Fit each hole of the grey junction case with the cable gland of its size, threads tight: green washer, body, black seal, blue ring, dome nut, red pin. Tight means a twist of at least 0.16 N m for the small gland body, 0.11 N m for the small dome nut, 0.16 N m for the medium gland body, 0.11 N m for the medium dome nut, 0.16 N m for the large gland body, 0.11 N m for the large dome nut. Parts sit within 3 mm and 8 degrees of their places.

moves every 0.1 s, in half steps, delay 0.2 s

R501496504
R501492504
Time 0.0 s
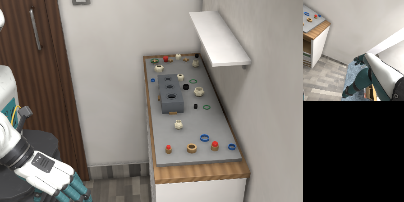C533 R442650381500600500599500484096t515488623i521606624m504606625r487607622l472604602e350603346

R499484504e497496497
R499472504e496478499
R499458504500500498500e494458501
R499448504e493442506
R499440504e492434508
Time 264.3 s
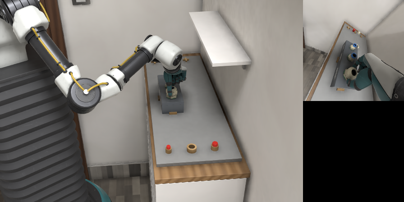C533 R511677541501600500519500598023t515520625i515573625m506543574r490540566l479539559e440641478

R496498501500604500500t501514497i502485497m500500497r500500497l500500497
R497496503500614500500t501516496i502483496
R499496502502616500500t502516496i502483496m500500497r500500497l501500497
R499496502501616498500m500500497r500500497
R499496502500616498500m500500497r500500497l501501498
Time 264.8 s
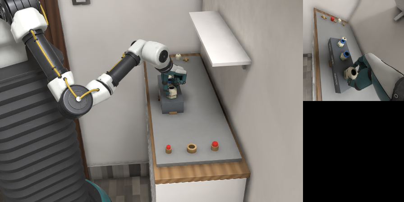C533 R511677541500600500572500569020t514523624i516572625m506544571r490540563l479539557e431648479

R499496502498620500500m500500497r500500497l500500498
R499496502498624500500
R499496502498626500500m500500497r500501497l500500498
R499496502498614500500t502512498i501488498m500500498r500501499
R499494502498562500500t500503500i500497500m500500501r500500501l500500501
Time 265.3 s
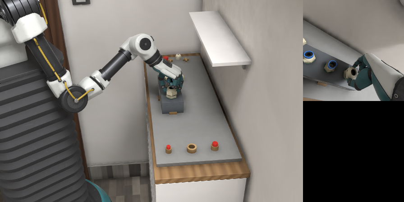C533 R511677541501600501598500479020t515523624i516571625m507544567r491540559l479540554e422661512

R499494502498498500500t500499500i500502500
R498496500498436500500t501497500i501503500
R498496499498398500500t501496500i501505500
R496496499500380500500i500503500
R496496501500376500500t500498500
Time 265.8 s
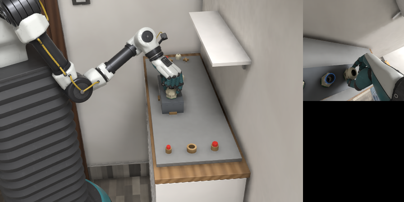C533 R511677541500600500586500449023t515520624i516573625m507544567r491540559l479540554e423660522

R497496503500378500500
R497496503500382500500t500499500m500500501r500500501l500500501
R497496503502384500500t500498500i500501500m500500504r500500503l500500502
R497496503502384501500t500503500i499498500m500500507r499500506l500499506
R499496502502386501500t500505500i499496500
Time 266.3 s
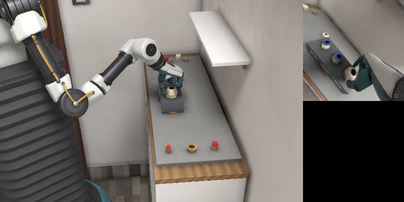C533 R511677540501600499590500544028t515517624i516576625m506544567r491540560l479540554e426655488

R500496502502388500500t500505500i499500500
R499496502502414500500t500505500r500500501
R499494502502464500500t500505499i501494499l501500499
R499496502500522502500t501512498i502487498m500500497r500500497l501500497
R499498502500570502500t501518496i502482497
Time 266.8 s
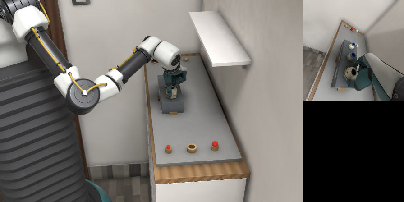C533 R511677540501600500522500598026t515519625i514577625m507544574r490540566l478539560e440641477

R497498503502596500500m500500497r500500497l501500497
R497496503502610500500t501518496i501484497m500500497r500500497l501501497
R497496503502614500500i502484497m500500497
R499496502500614500500t503517496m500500497r500500497l500500498
R499496502500616498500m500500497r500501497l500500498
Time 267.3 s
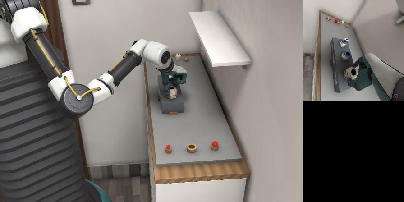C533 R511677541500600500567500574021t514522624i515573625m507544570r490540562l479539556e432647478

R499496502498620500500
R499498502498622500500i501484496m500500497r500501498l500501498
R499498502498626500500
R499496502498624500500t503516497i501486497m500500498r500501499
R499496502498584500500t501507499i501494499m500501500
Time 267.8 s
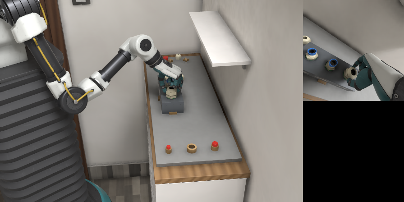C533 R511677541500600501599500487021t515522624i516572625m507544566r490541558l479540553e422661509

R499496502498526500500t499500500i501501500m500500502r500500501l500499501
R498496500498460500500t500497500i501503500m500500502
R498496499498410500500t500496500i500504500l500500501
R498496499498382500500t501495500i500505500m500500503r500500502l500500502
R498496500500376498500t500496500m500499505r500500504l501500503
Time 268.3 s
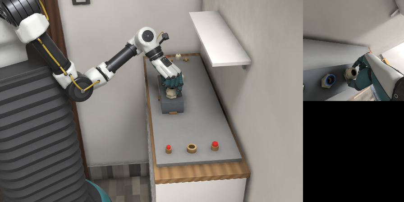C533 R511677541501600501582500443024t514520624i516575625m507544566r490541558l478540553e423660523

R497496503500378500500i499501500m500500506l501499504
R497496503500380500500t500499500r500500503l500500504
R497496503500384500500m500500503
R497496503500386500500r500500502l500500502
R497496503500386502500t500505500i500495500r500499503
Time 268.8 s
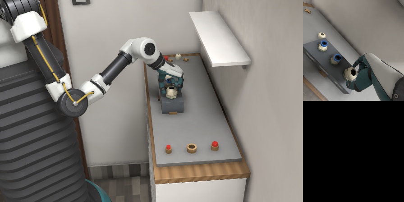C533 R511677540501600499593500537031t515515624i515579625m507544572r490541562l479539557e425656491

R499496502502386501500
R500494502502394501500t500505500i500495500
R499494502502430501500t500505500i500495500
R499494502502468500500t500504500i500499500
Rt500501500i501498500
